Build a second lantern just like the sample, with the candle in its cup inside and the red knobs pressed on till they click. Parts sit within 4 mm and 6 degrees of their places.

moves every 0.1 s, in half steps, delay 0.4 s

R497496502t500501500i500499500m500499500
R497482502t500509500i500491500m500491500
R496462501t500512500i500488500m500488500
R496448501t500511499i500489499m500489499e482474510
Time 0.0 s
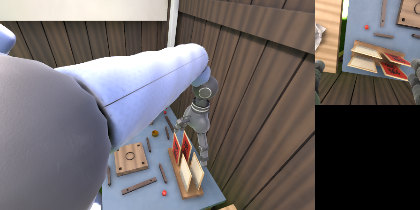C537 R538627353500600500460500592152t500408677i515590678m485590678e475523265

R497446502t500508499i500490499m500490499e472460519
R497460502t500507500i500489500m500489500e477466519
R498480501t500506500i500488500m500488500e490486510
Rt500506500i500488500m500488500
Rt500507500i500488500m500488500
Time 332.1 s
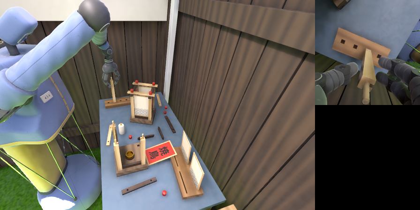C537 R416660527500600500423500437029t500474677i515529678m485524678e436527429

Rt500504500m500489498
Rt500505499m500488496
Rt500507498m500488495
Rt500509497m500489494
hold
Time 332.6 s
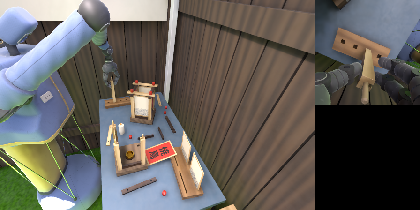C537 R416659527500600500423500437021t500478677i515529678m485516679e436526428

hold
R497482499
R497462499
R499448498
R501444494500498500500
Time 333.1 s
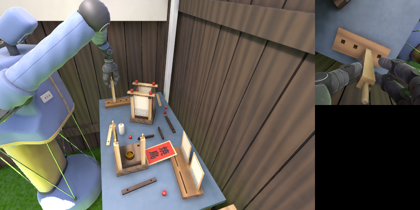C537 R416660527500600500423500437020t500479677i515529678m485516678e436526428

R515440470500488500500
R532442441498478501500e489458425
R542454420498470501500e493462410
R546466409500466500500e497470405
R548474408500466500500e499474403
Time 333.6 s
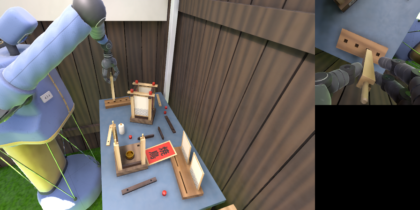C537 R416648525501600500424501435020t500480677i515529678m485516678e434522425

R549478410498466501500e495478409
R548482411498464501500e493482412
R548486411499464498500e491486414
R549488410499464498500e489486418
R549490410497466499500e486488420
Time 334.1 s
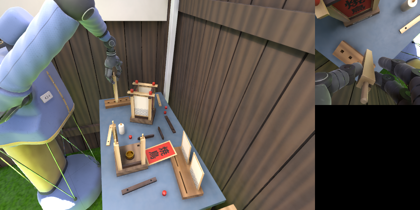C537 R429638503500600501446501416020t500480677i515529678m485516678e432512401

R549492410497466499500e485492423
R549494410497464499500e484494424
R549496410499464498500e483494427
R548498411499464498500e483496429
R549498410497464499500e483500434
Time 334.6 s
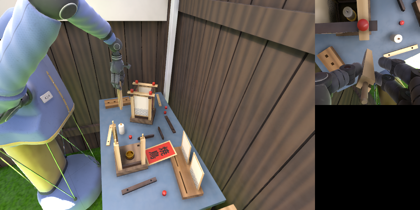C537 R443636477500600501477501403020t500480677i515529678m485516678e429507376

R549500410497466499500e481502438
R549502410499466498500e481502440
R549504410499464498500e482502442
R549508410497464499500e485506447
R549512410497466499500e486508451
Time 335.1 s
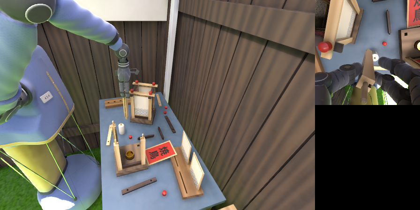C537 R457635452499600501512501401020t500480677i515529678m485516678e424507355

R549516412499466498500e501526441
R545522415499466498500e515548431
R539536427499472498500e531566432
R528546446497478499500e532560451
R515542473497488499500
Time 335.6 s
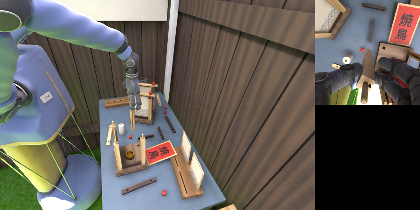C537 R471638427499600501544501410020t500480677i515529678m485516678e419508339

R502530496
R496512505
R497502502499500498500
hold
hold
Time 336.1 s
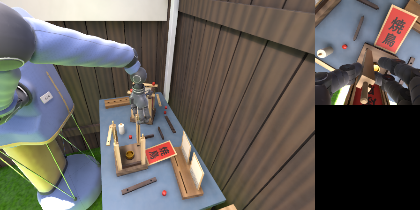C537 R480649411499600501561501421020t500480677i515529678m485516678e425521325

R497498502502498499500
R496500501502494499500
R494502499503492501500
R496504501504494499500
hold
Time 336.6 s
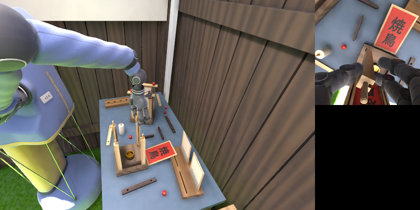C537 R480650412499600500561501421020t500480677i515529678m485516678e425522325

R497500502
hold
hold
hold
hold
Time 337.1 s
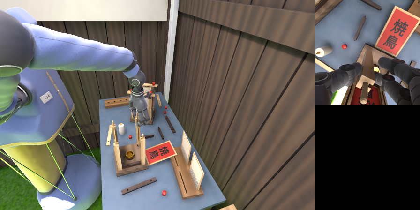C537 R479651411500600503565502424020t500480677i515529678m485516678e425523322

hold
R495500503
hold
R495502503
R497502502
R498504501
R498504501
R498506501
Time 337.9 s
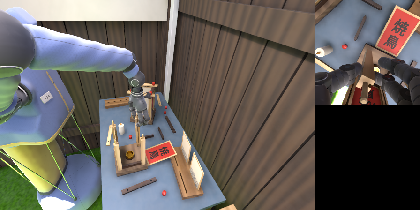C537 R479652411500600503565502424020t500480677i515529678m485516678e425524322

R499506503
R499508503
R499508503
R498508501
R498506501
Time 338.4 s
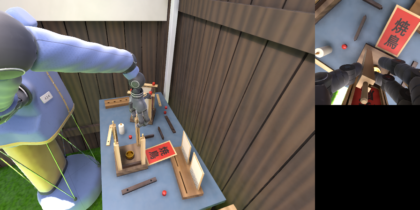C537 R479654411500600503565502424020t500480677i515529678m485516678e426525322

R498506501
R498508501
R498508501
R497506502
hold
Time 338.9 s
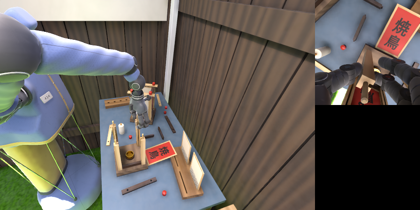C537 R479657411500600503565502424020t500480677i515529678m485516678e427526322

hold
R498498501
hold
hold
hold
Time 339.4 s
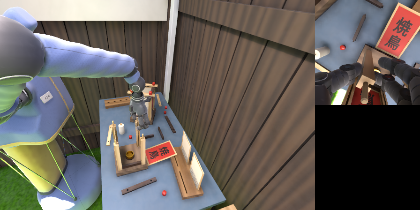C537 R479659411500600503565502424020t500480677i515529678m485516678e428527322

hold
Rt500500499m500499500
Rt500500499
Rt500500501m500499500
Rt500499500i500502500m500501500
Rt500498500i500504500m500503500
Rt500497499i500505500m500504499
Rt500492499i500506500m500512499
Rt500494500i500502500m500510500
Rt500496500i500498500m500507500
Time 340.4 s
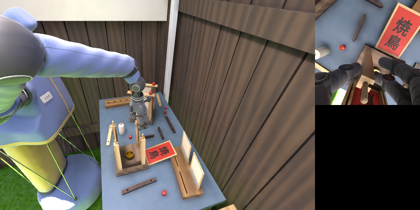C537 R479659411500600503565502424024t500477678i515530678m485517679e428527322

Ri500495500
Ri500494500
hold
hold
hold
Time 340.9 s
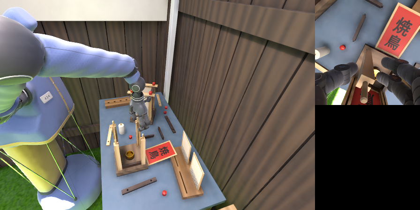C537 R479659411500600503565502424038t500470677i515534678m485528678e428527322

hold
R498496504
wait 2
R498476504
R498452504
R497424502
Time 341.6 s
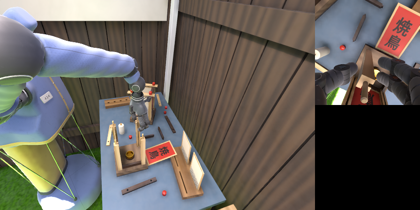C537 R479659411500600503565502424035t500470677i515529678m485528678e428527322

R498404504e462460502
R503400515498506501500e467456516
R509412530498514501500e484462533
R519458552496524501500
R527510567494532499500
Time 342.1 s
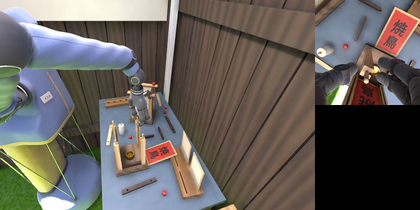C537 R479647412500600503565502424036t500470677i515529678m485528678e424523321

R527556567494532499500
R522582556494526499500
R511598541496520498500e564550546
R507602531498516497500e557554533
R505604521501512497500e555560523
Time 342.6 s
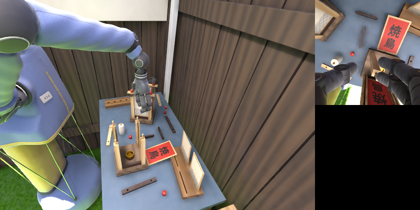C537 R484636423501600500548500412036t500470677i515529678m485528678e424516332

R504608517499508498500
R502608513
R498608508502502499500
R498608504502502499500
R498602501e538564510
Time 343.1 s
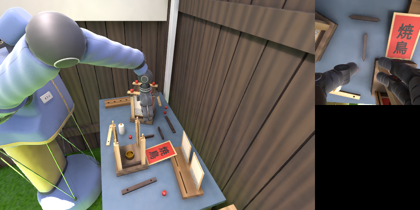C537 R488663432500600497533497406036t500470677i515529678m485528678e441528345

R498582501
R496556501
R496528501
hold
hold
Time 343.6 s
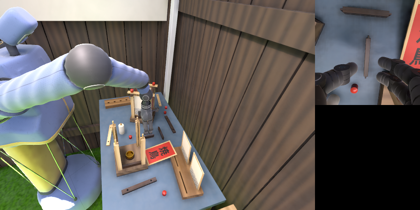C537 R488692434500600497531497405036t500470677i515529678m485528678e453546350

hold
R498510501499502498500t500504500i500496500m500496500
R498522501499504498500t500503499i500497499m500498499
R497530502t500503500i500497500m500497500
R498528501t500503499i500498499
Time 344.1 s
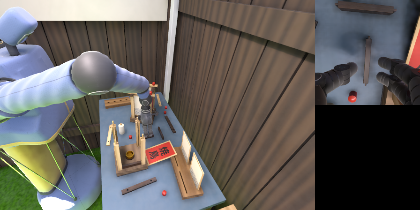C537 R488698434501600497532497405036t500470677i515529678m485528678e456551351

R498524501t500506498i500495499m500496499
R497518502t500500501i500499500m500499500
Rt500498501
R498500501i500502501m500501501
hold
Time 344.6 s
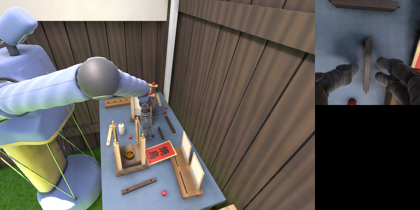C537 R488705434501600496530496405028t500475676i515525678m485525678e458555352

hold
Rt500505500i500496500m500496500
R501496502i500495500m500495500
Rt500505500i500495500m500495500
Rt500505500i500495500m500495500
Rt500505500i500495500m500495500
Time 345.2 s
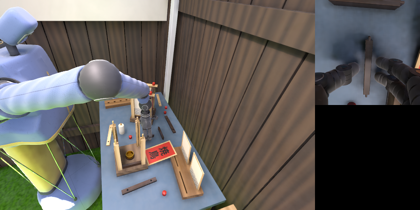C537 R488707434501600497530496405028t500474677i515524678m485525678e459557352

Rt500505500i500495500m500495500
Rt500505500i500495500m500495500
Rt500501500i500495500m500495500
Rt500503499i500498499m500498499
Rt500507497i500496498m500496498
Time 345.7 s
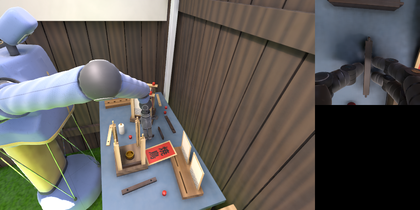C537 R488707434501600497530496405012t500482677i515517678m485517678e459557352

R498496501t500511495i500494497m500494497
R498476501i500493497m500493497
R498450501t500510496i500492497m500492497e485470496
R497424502e477452494
R497406502e470444489
R499394503e468442488
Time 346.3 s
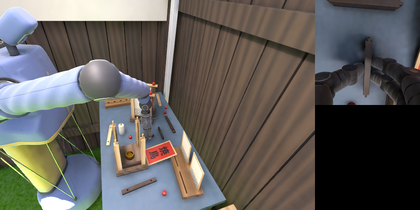C537 R488707433501600497530496405008t500484677i515514678m485515678e459557352

R499392503e465442488
R498394501e463444489
R496394498e462446487
R492394496e459446487
R488392494e455446485
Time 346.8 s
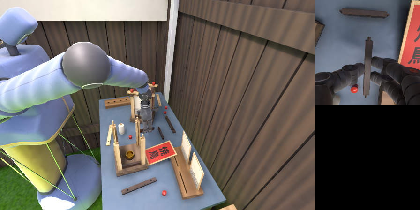C537 R488686433502600497530496405007t500485676i515514678m485514678e451543349

R485394489e453448482
R479398480e452450477
R472402473e448454471
R464406466e445458463
R455418456e441464451
